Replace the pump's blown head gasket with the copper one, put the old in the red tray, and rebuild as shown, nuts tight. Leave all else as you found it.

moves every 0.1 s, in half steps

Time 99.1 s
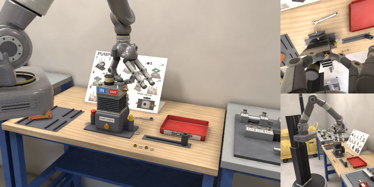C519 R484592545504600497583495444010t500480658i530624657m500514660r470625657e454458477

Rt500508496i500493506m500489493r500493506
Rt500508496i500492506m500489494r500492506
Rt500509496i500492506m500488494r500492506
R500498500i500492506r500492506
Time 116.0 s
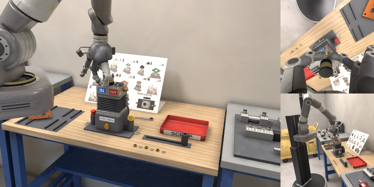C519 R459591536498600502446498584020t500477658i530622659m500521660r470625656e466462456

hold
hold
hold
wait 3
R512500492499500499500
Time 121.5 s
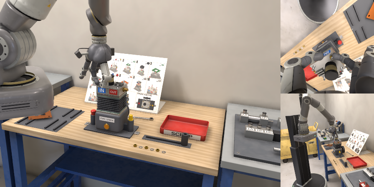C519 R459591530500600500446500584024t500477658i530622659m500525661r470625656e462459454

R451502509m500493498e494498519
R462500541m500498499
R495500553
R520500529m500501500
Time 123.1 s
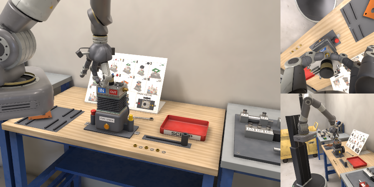C519 R459592535499600502446498584018t500478658i530622659m500520660r470625656e465461456

R521500492
R505500486
R484500480
R486502471
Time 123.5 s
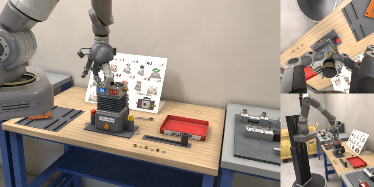C519 R460592533499600502446497584022t500478658i530622659m500523661r470625656e464460454

R497502468m500496499
R482502487m500494499e498498493
R461502516e502500521
R464500546m500498500
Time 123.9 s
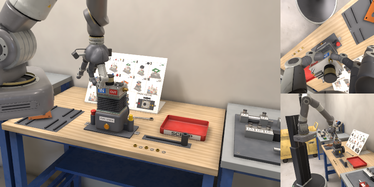C519 R455592531499600503446497584018t500478658i530622659m500519660r470625656e462459454

R483500557m500501500
R508500527
R527498492
R541498500t500499500
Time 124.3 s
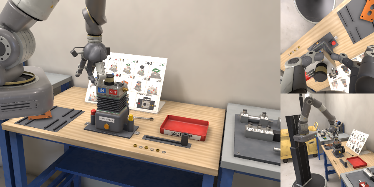C519 R454592536499600502446498584017t500479657i530622659m500520660r470625656e464461459

R543502515
R538502505
R522502476
R498498466
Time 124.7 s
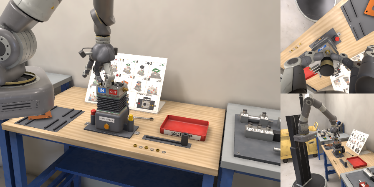C519 R462592536499600502446498584019t500477658i530622659m500520660r470625656e466462456

R482500473
R486502471
R497502468m500495499
R481500485
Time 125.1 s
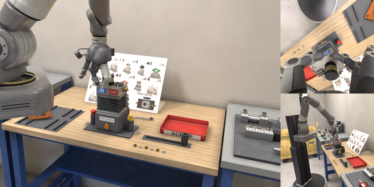C519 R459592530499600502446498584024t500477658i530622659m500525661r470625656e462459452

R461500516m500493498e499502518
R464500546m500498499
R483500555
R510500525m500501500
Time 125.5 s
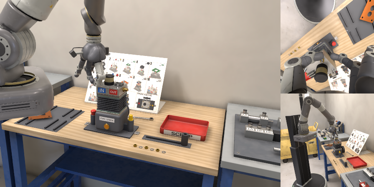C519 R453592538499600502446498584018t500478658i530622659m500519660r470625656e463461460

R528500493
R541500500
R544502514t500499501
R536502503
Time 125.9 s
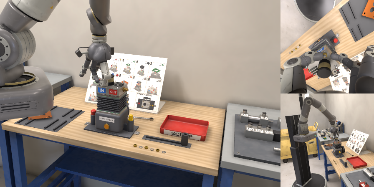C519 R459592538499600502446498584020t500477658i530622659m500520660r470625656e465462458

R520502478
R498498466
R482498473
R486502471
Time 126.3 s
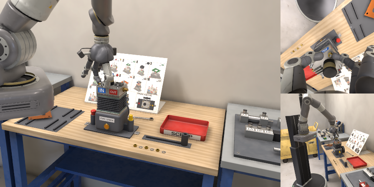C519 R460592533499600503446497584024t500477658i530622659m500524661r470625656e464460454

R497502468m500495499
R481500485m500494498
R461500513m500492498
R464502546m500497499e512510541
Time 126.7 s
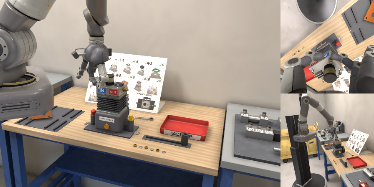C519 R455592531499600502446497584019t500477658i530622659m500519660r470625656e461459454

R484500556m500501500
R510500525
R527500495
R540498501t500501500
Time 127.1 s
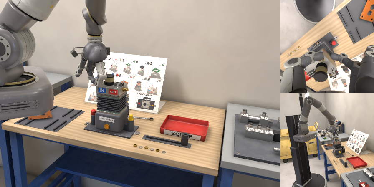C519 R454592537499600502446498584019t500477658i530622659m500520660r470625656e464461459

R542500514
R534502501
R522502476t500503499
R500498467t500501499
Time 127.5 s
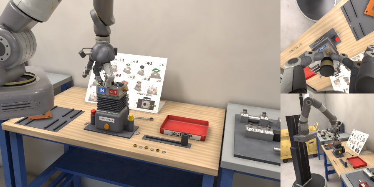C519 R462592536499600502446498584019t500478658i530622659m500520660r470625656e465462456

R482498473
R484502470m500496499
R497500468m500494498
R482500487t500500501m500493498
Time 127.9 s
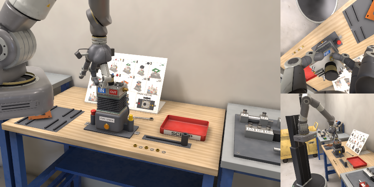C519 R459592530499600502445498584024t500478657i530622659m500525662r470625656e462459452

R461500516m500492497
R464500546m500497499e510510539
R483500555m500501500e520518543
R508500524e515512516
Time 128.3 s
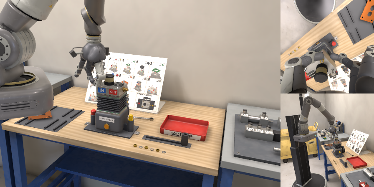C519 R453592537499600502446498584018t500478658i530622659m500519660r470625656e463461460

R527500495e506504487
R540498501t500500499e511506488
R540500515e517510499
R523500505e507504495
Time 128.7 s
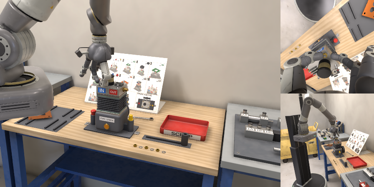C519 R459592538499600502446498584021t500476658i530622659m500520660r470625656e465462458

R501500484
R495498482500500500500
R500500492t500501500
hold
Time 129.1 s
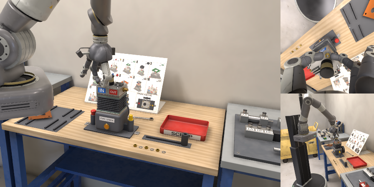C519 R459592535499600502446497584019t500478657i530622659m500520660r470625656e465461456

hold
R513500495
R521500492
R504500487
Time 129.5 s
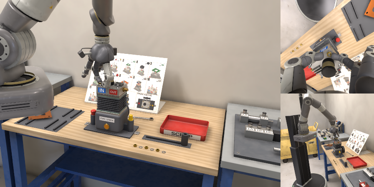C519 R462592535499600502446497584021t500478658i530622659m500522661r470625656e465461456

R484500480
R486500468m500496499
R496500466m500494498
R482500487m500493498
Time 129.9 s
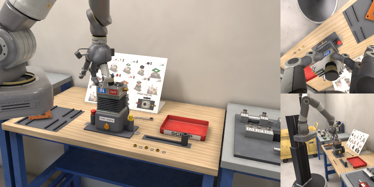C519 R459592530499600502446498584024t500478657i530622659m500525662r470625656e462459452

R461500516m500492497
R464500546m500497499
R484500556m500501500
R508500527
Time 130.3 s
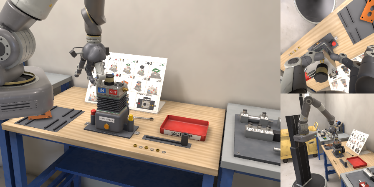C519 R453592537499600502446498584017t500478658i530622659m500518659r470625656e463460460

R527500495
R540498501
R542500514
R534502501
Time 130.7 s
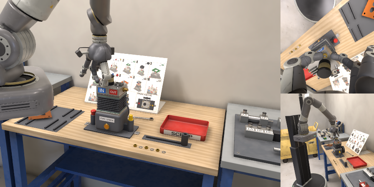C519 R459592538499600502446497584020t500476658i530622659m500520660r470625656e465461459

R520500478e505502474
R499498469
R483500474
R487502469
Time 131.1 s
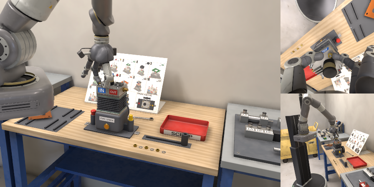C519 R460592533499600502446497584023t500478658i530622659m500524661r470625656e464460455

R497500468m500495499
R482500487m500494498
R461500516m500493497
R464500546m500498499
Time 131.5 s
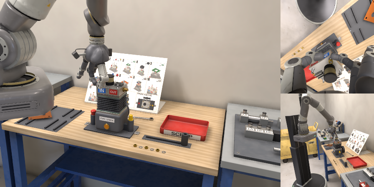C519 R455592531499600502446497584018t500478658i530622659m500519660r470625656e461459455

R484500556
R510500525m500501501
R525500493
R538498500
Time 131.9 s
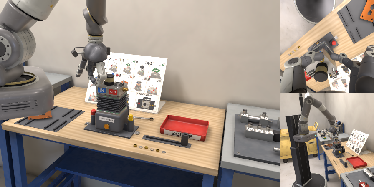C519 R455592536499600502446498584018t500477658i530622659m500519660r470625656e463460459

R540500515m500501500
R522502506503500503500
R499502486506500503500
R493500480e502498477
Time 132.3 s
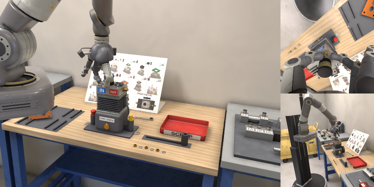C519 R459592537498600504446495584019t500478658i530622659m500520660r470625656e465461456

Re504502490
hold
hold
R499498499500490500500t500504500i500503498m500496500
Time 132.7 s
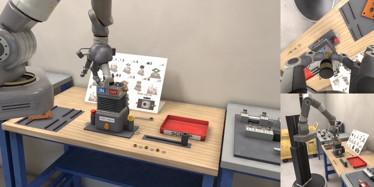C519 R459592536498600505446495584019t500478658i530622659m500520660r470625656e465461455

R501500499500482500500t500505500m500495500
R503500500500486500500m500495500
R500500500t500504500m500495500
Rt500499500m500498499r500499501
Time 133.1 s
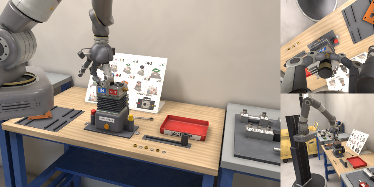C519 R459592536497600505438495579010t500482658i530624657m500516661r470625656e466462455

Rt500502498i500496504m500493496r500495505
Rt500506496i500493506m500488493r500493506
Rt500508496i500493506m500487493r500493506
Rt500508496i500492506m500487493r500492506
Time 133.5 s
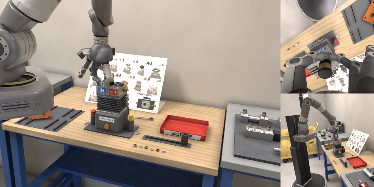C519 R459592536497600505438495579008t500483657i530619662m500513659r470619662e466462455

R500498500t500508496i500492506r500492506
Ri500492506r500492506
R500496500i500492505r500492505
R500496500i500492505r500492505
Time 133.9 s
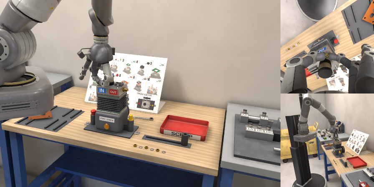C519 R459592536497600505439495579007t500483657i530609669m500514659r470609669e466462454

R500494500i500493504r500493504
R500492500i500493504r500493504
R500490500
R500484500i500496502r500496502
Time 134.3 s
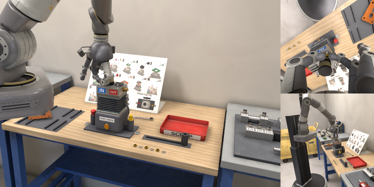C519 R459590536497600505438495579007t500483657i530601674m500514659r470601674e465461454

R499478499
R499460499i500497501r500498501
R503440497499502501500
R512424492499512501500i500497501r500498501
